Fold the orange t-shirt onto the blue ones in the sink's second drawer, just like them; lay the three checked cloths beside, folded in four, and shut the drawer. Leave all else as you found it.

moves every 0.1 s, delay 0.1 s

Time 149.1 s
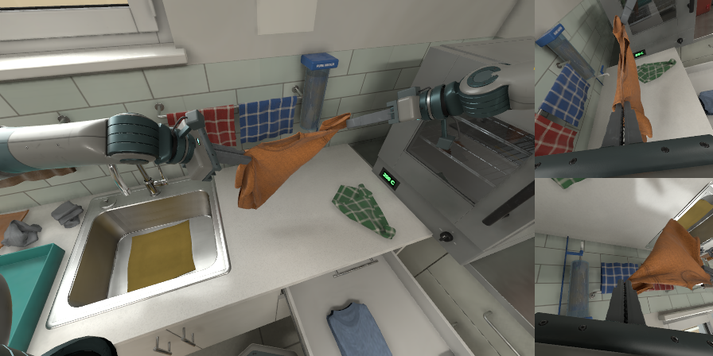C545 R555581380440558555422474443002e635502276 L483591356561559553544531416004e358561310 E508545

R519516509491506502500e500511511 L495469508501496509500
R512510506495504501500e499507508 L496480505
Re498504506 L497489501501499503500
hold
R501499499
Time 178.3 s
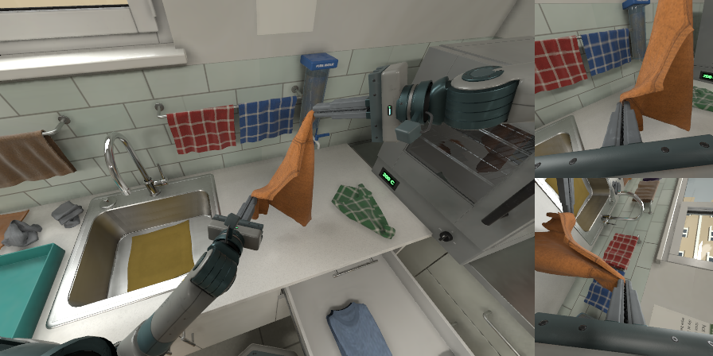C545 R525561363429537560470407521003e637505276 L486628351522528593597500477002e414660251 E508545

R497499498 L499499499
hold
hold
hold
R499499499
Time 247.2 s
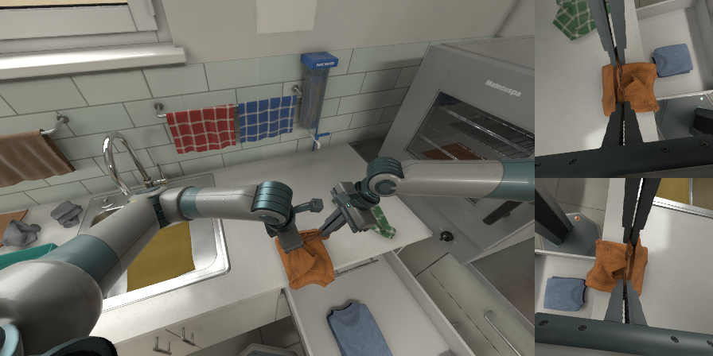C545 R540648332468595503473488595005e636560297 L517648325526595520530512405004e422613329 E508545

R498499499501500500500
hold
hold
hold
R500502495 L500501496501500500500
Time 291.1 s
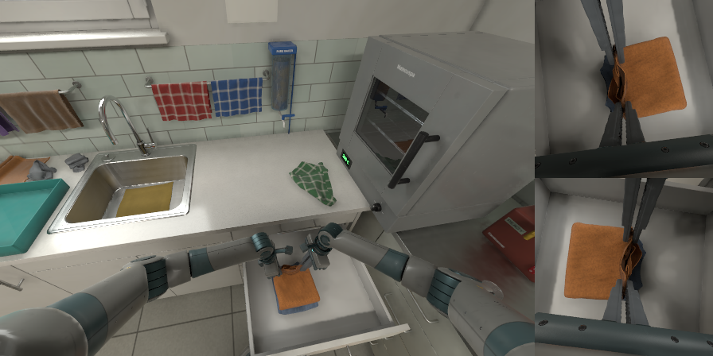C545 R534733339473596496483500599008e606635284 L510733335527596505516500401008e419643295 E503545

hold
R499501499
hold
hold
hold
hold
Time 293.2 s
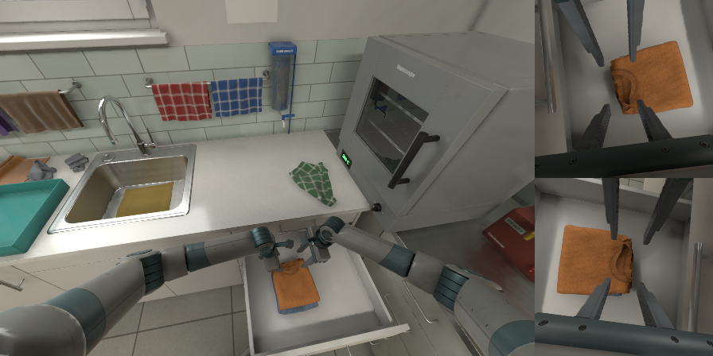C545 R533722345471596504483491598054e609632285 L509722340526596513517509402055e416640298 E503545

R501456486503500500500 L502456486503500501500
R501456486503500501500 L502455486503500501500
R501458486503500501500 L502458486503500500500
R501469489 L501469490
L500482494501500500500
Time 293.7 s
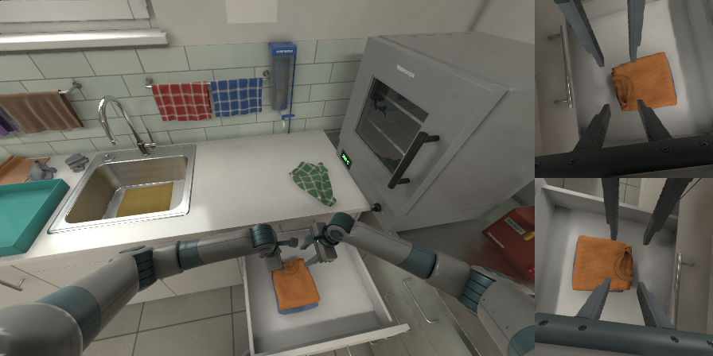C545 R534706340471595508484487598054e618627282 L510706335525595517517513402055e412638299 E503545

hold
hold
L500499499
hold
hold
hold
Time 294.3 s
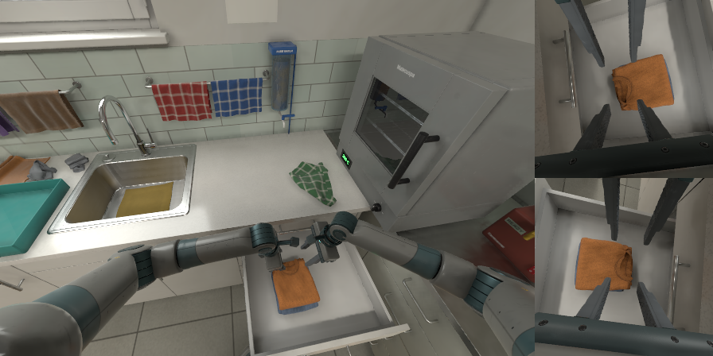C545 R534703339471595509484486598054e620626282 L510703334525595518517514402055e412637299 E503545

R500490501501500499500 L497490501500500501500
R501479504501500498497 L495479503501500502497
R502463507503500497500 L491463506502500503500
R502451510503501496500 L488452507502500505500
R502443512504501496500 L486444509502499506500
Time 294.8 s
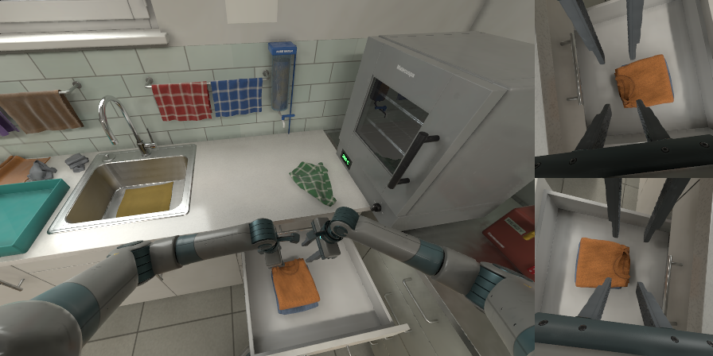C545 R534696340473596510483485597051e621624283 L509696336523596519517515403052e411636301 E503545

R501440514505501496497 L485441511503499506496
R500441517505501495500 L484441514504499506500
R498442520507501495500 L483442517505499507500
R495443525511502496500 L482444523509498508500
R494444529516502497500 L481444528514497509500
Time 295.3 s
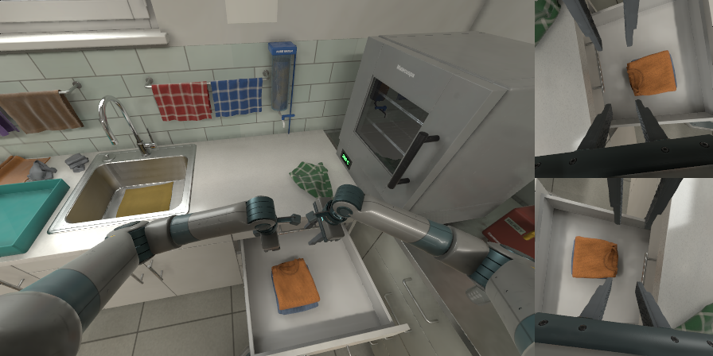C545 R535673347479596518484478596048e622616291 L503673341514596524516522404048e411627311 E503545

R492445534520503497500 L479446532519497509500
R490447537523503497497 L479446535521497509497
R488447539524504497500 L478447538522497510500e501467524
R487447540524503497500 L477447539521497510500
R487447541524503498500 L477447540521496510500
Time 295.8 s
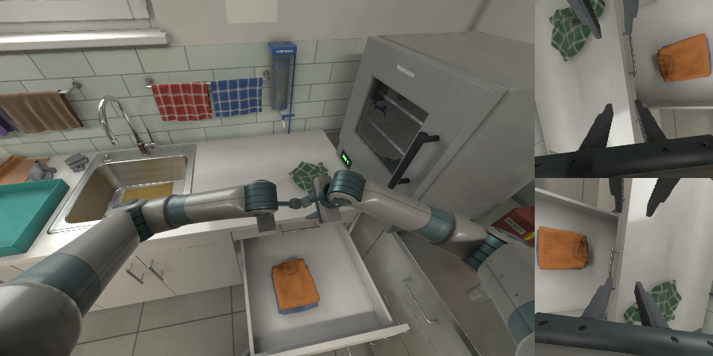C545 R532654359483589542486456589045e619611298 L496654353503589545516544412045e412615320 E503545

R488448540523503498500 L478448539521496509500
R489454534520503498500 L481455533519497508500
R492463527516503498500 L485463525515498507500
R494476516511502499500 L490476515
R497487508 L494487507505499503500
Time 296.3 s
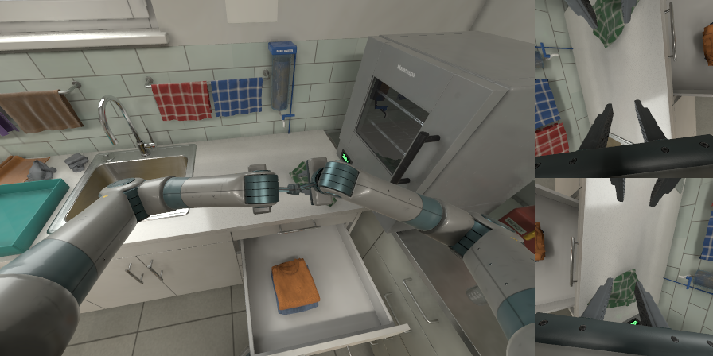C545 R527635375488573567488432572045e614608305 L487635368490573568512568428045e412604327 E503545

hold
L499498500
hold
L500499499
hold
R499494499e501491501 L500494499e499494500
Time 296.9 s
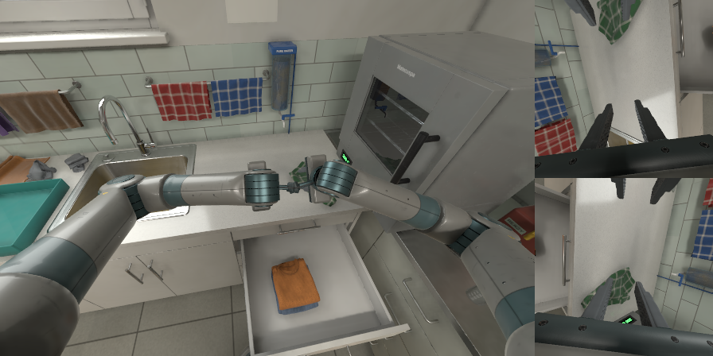C545 R527633376488571570488429570045e613607305 L486633370488571570511571430045e412602328 E503545

R499486499e501483501 L500486499e499485500
R500476499e501474501 L500476499e499476500
R500473498e500472501 L499472498e499473500
R500474498e500475500 L499474498e499475500
R499482498e500482500 L499482498e499482500
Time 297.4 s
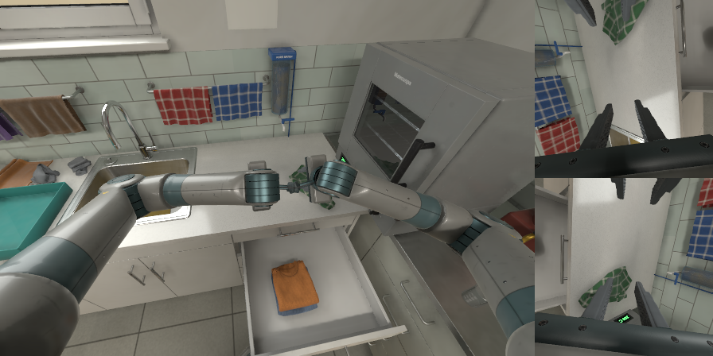C545 R527632376488571570488429570045e613608306 L486633369488571570511571430045e412603328 E503545

Re500491500
hold
hold
hold
B502504499
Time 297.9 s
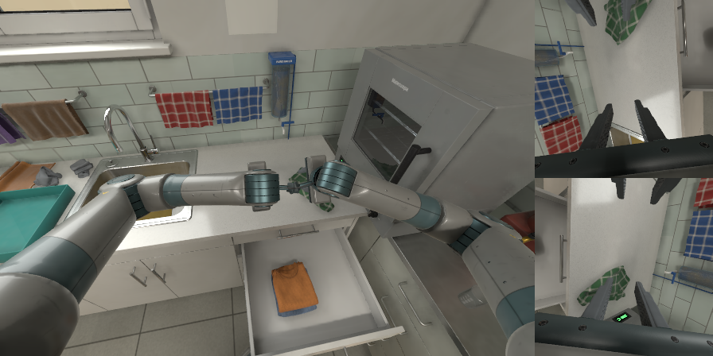C545 R527633376488571570488429570045e613607305 L486633369488571570511571430045e412601328 E503545

B507514498
B513527497
L495501502500500499500 B519539496
B523548495
B526554494
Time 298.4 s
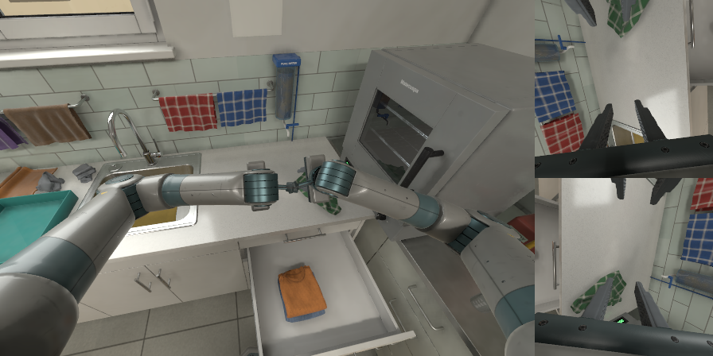C545 R525633377488570570489429570045e613607306 L485633370488571570511571430045e411602327 E503545

R499499499 B526556494
B526553494
L503497496 B523548494
B520540495
B514530497
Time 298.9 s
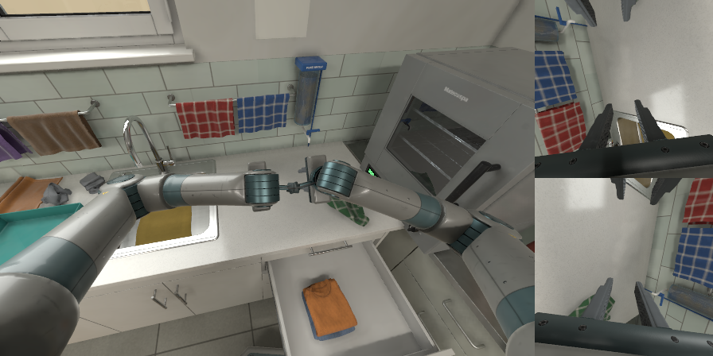C545 R527633376488571570488429570045e614607305 L487633369489571570512571430045e413602327 E503545

B508517498
B505508499
B510508496
B520516490
B531526484
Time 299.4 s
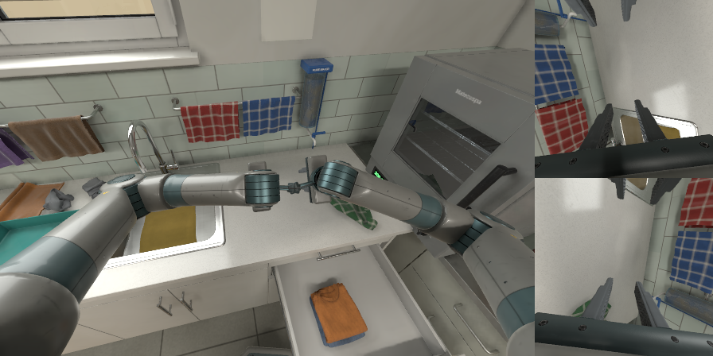C544 R527632377488570570489429569045e613607307 L486632370488570570511571431045e411602328 E503545

B540533480
B545536479
B544535480
B538531482
B529524485
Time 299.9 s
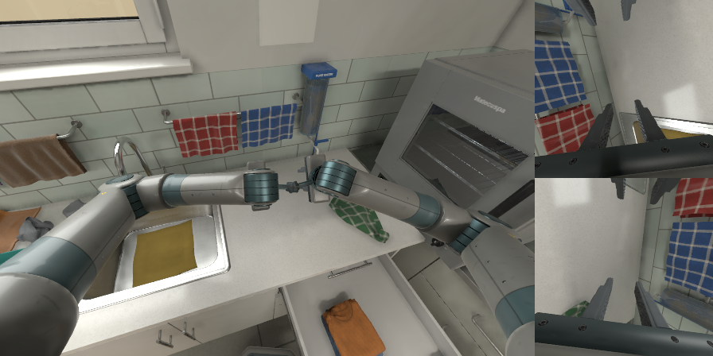C545 R527633376489571569488430570045e616606303 L487634369489571569512570430045e414601323 E503545

B517514490
B506505496
hold
hold
hold
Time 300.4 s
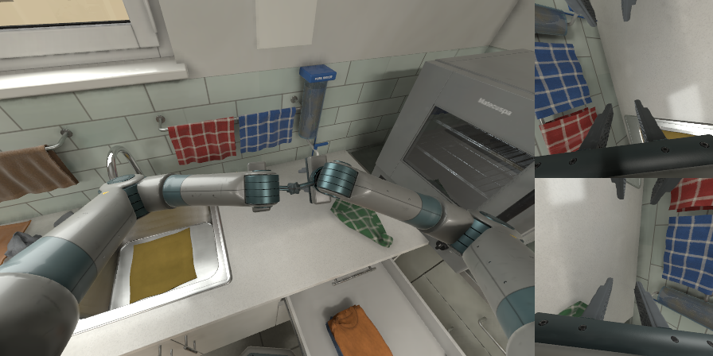C545 R527632376488571570488429570045e613607306 L486632369488571570511571430045e412602328 E503545

hold
hold
hold
hold
hold
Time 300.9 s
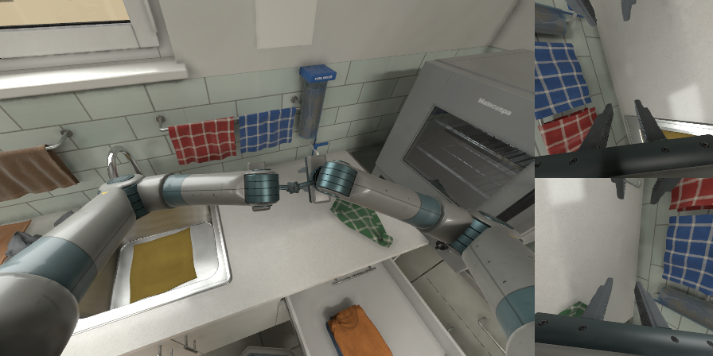C545 R527633376488571570488429570045e613607305 L486633369488571570512571430045e412601327 E503545

hold
hold
hold
R498495507 L498495506
R497489515500499500500 L497489513500499500500
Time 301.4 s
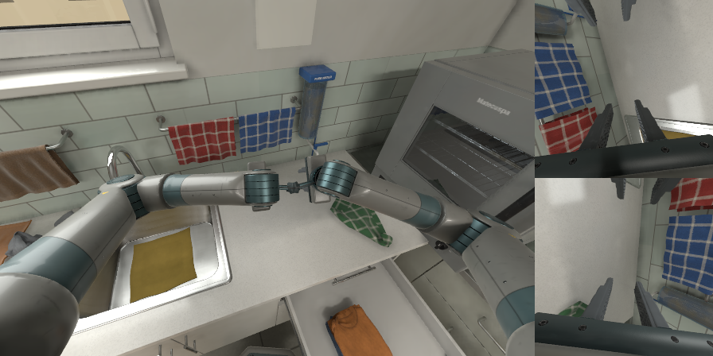C545 R527633376488571570488429570045e613607306 L486633369488571570512571430045e412601328 E503545

R495481527500498500500 L496481524500498500500
R493475536500497500500 L495476533500497500500
R492471542500497500500 L494472539500497500500
R491470545500497500500 L493470542500497500500
R492469546500497500500 L493469542500497500500
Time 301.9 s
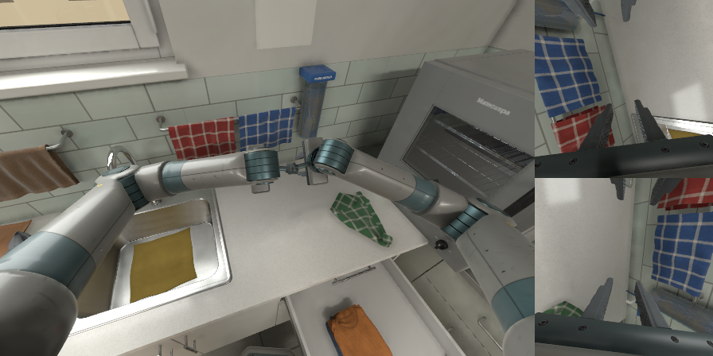C545 R525625389486571569486430570045e610601311 L485625381486571569513570430045e412596330 E503545

R491468546501497500500 L493469542501497499500
R492468546501497500500 L493468541501497499500
R491469546501497500500 L493469541501497500500
R492469546501497500500 L494468542501497500500
R492469546501497500500 L494470542500497500500
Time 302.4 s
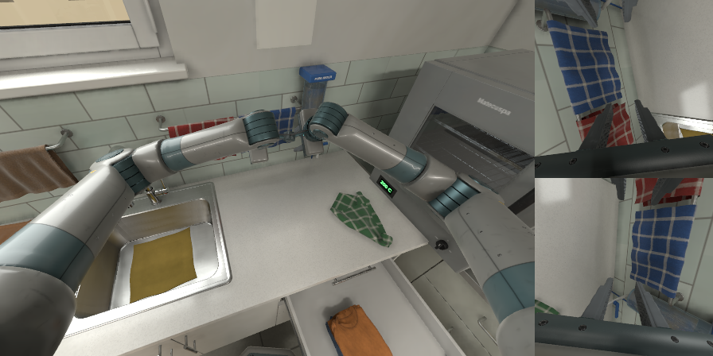C545 R522615406484571568483430569045e603592319 L482614396484571569517571431045e413587333 E503545

R492469546501497500500 L494469542500497500500
R492469545500497501500 L494469542501497500500e512472509
R492468545500497501500 L493469542501497500500e512473508
R493469544501497500500 L493469541501497499500
R493473538501497500500 L495473535
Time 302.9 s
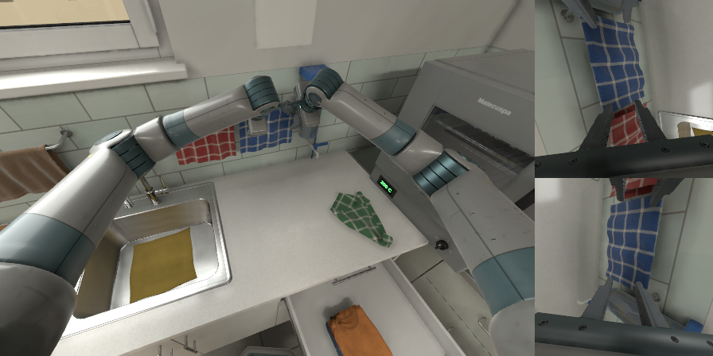C545 R518603424481571567481430569045e593581326 L480603413480571568519570432045e417577337 E503545

R494479530 L496479527
R497486519 L497486516501499500500
hold
hold
L500497499
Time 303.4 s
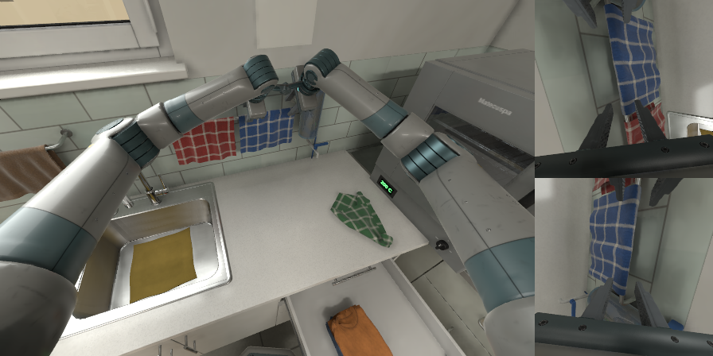C545 R516596436479571567479430568045e586574330 L478596424479571567521570432045e421571338 E503545

hold
hold
R498502501500500500497 L499502502500500500497
R497506504500500500494 L498506505500500500495
R496511509 L497512509
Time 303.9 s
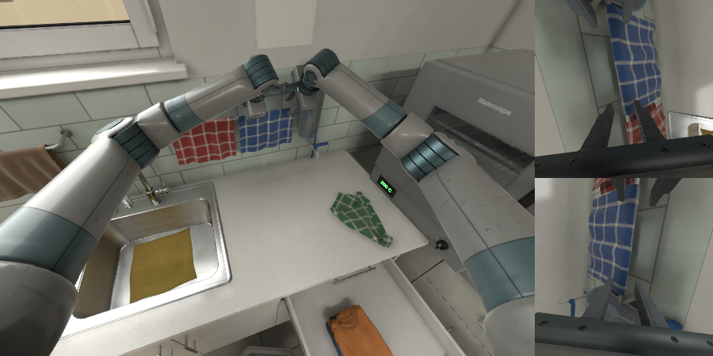C545 R516596437479571567479429568039e585574331 L478596424479571568521571433040e420570338 E503545

R495516513500500500497 L496516512500500500496
R494519516 L495519514
R494520516 L495519515
R495517514501499500500 L496517513
R497513510 L496513510
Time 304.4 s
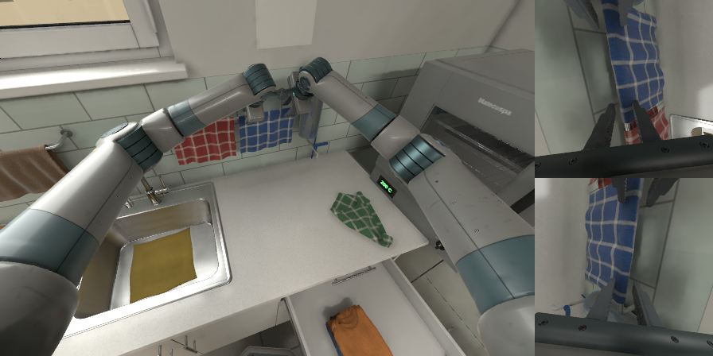C545 R514603442479571567479430568036e580576331 L476602430479571567521571432036e421573338 E503545

R498507506
hold
hold
hold
hold
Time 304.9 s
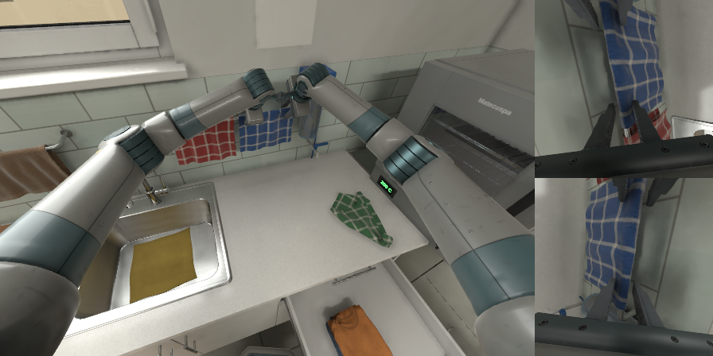C545 R513605445478570568478429567036e577577332 L476605432479571567521571433036e422575338 E503545

hold
R500499498500500500497 L500499499500500500497
hold
R500499498500501500500 L500499498500500500497
R501498498500501500497
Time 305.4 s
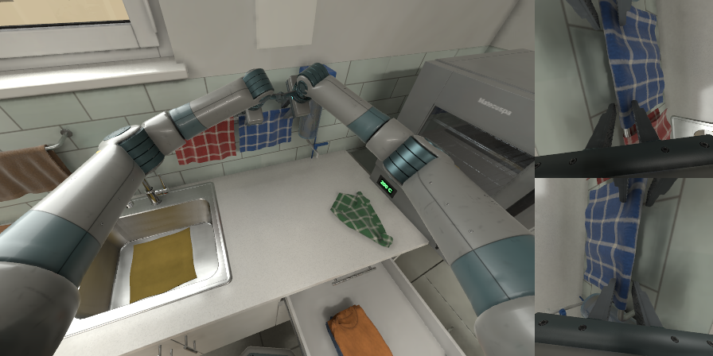C545 R513605445478571567478429567033e577577332 L476605432479571567521571432030e422575338 E503545

L500499498500500500497
R500498498500500500497
L500499498500500500497
R500499498500500500497
L500499498500500500497
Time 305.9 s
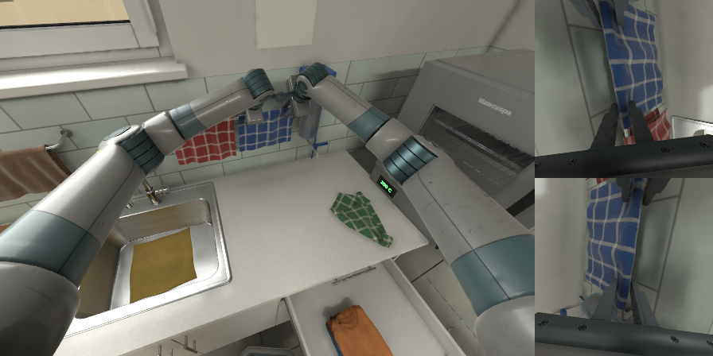C545 R513605445479571568479429567024e577577332 L476605432479571567521571432024e422575338 E503545

R500499498500500500497
L500499499500500500497
R500499498500500500497
L500499498500500500497
R500499498500500500497 L500499498
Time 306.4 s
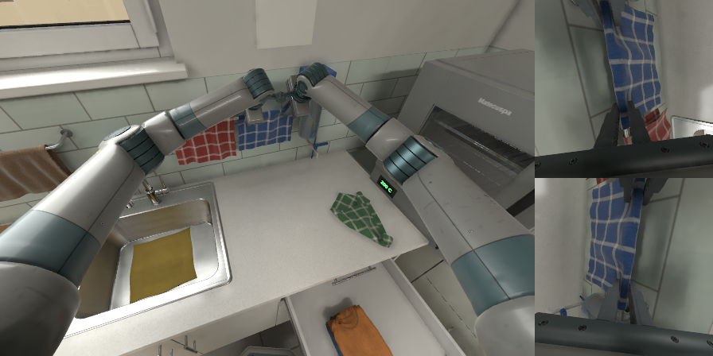C545 R513605445479571567479429567018e577577332 L476605432479571567521571433015e422575338 E503545

L500500497500500500497
R500500498500500500497
L500500498
hold
hold
hold
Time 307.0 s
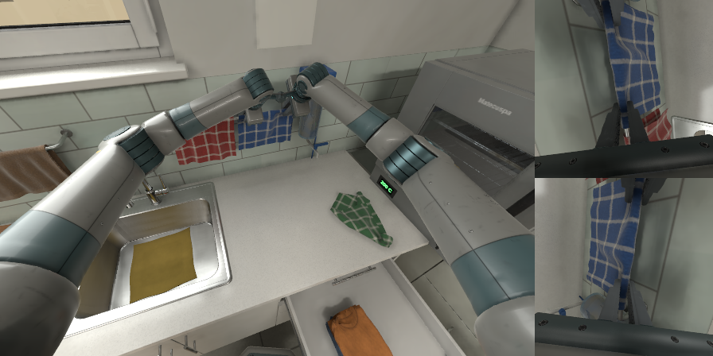C545 R513605445479570568479429567014e577577332 L475605432479571568522571433015e422575338 E503545

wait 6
R501499497 L501499497
R501498496 L501498496
R501497495 L501497495
R501496495 L502496495
R502495494 L502495494
R502495493 L502494493
R502494493 L502494493
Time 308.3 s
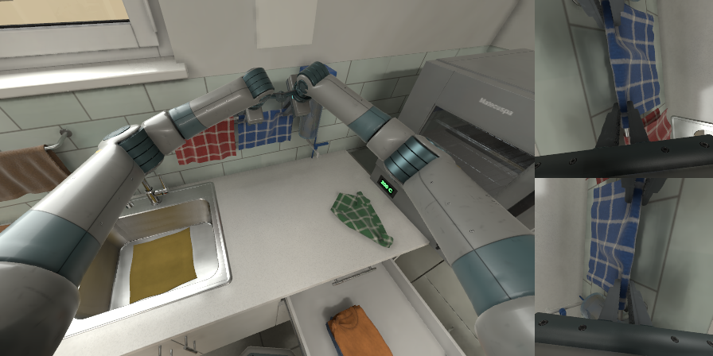C545 R514605444479571568478429567014e578576331 L476605432479571567522571433015e422574337 E503545

R502494493 L502494493
R502495494 L502495494
R501495494 L502495494
R501495494 L502495494
R502495494 L502495494
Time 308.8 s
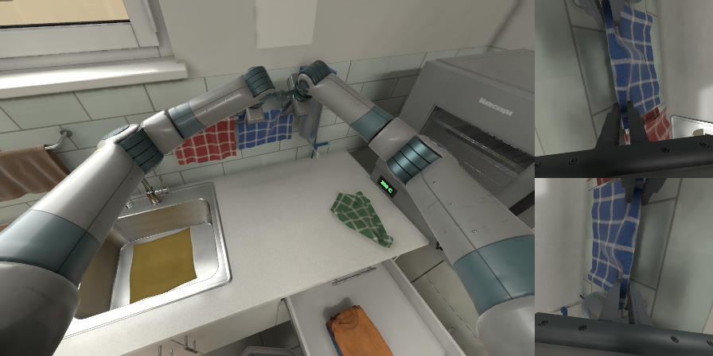C545 R514604443479570568479429567014e579576331 L476603431479571568522571433015e422574337 E503545

R502495494 L502494494
R502495494 L502494494
R502495494 L502494494
R502495494 L502494494
R502495494 L502494494
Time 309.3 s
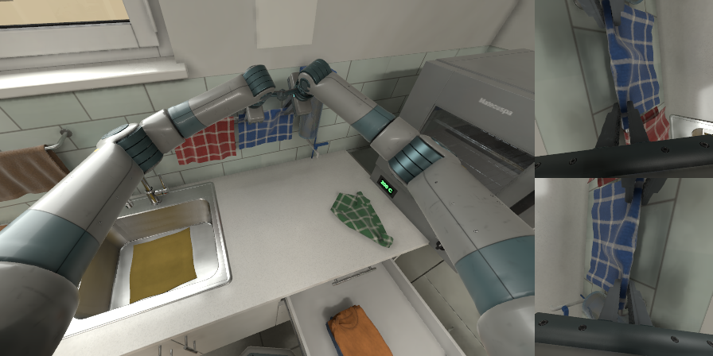C545 R514603442479570568479429567014e580576331 L476603430479571567522571433015e422574337 E503545

R502495494 L502494494
R501496496499500500497 L501496495500500500497
R501496497 L501497497
R500495496500500500497 L501496496500500500497
R501494494 L501494495
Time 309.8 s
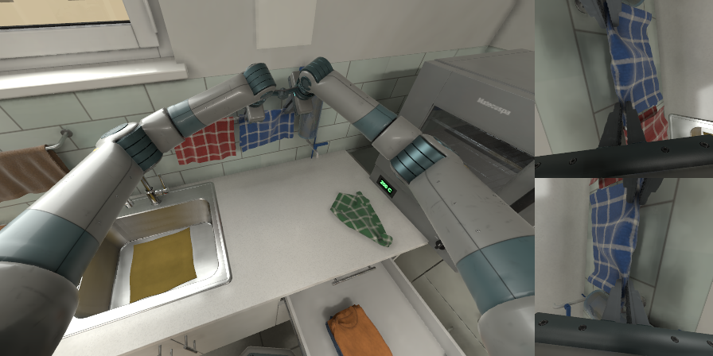C545 R515601441479571567479429567009e581576332 L477601429479571568521571433009e421573338 E503545

R502493492500500500497 L501492493
R502491491 L502491492500500500497
R502491491 L502491490
R502491491500500500507 L502491491
R501493493 L501493493
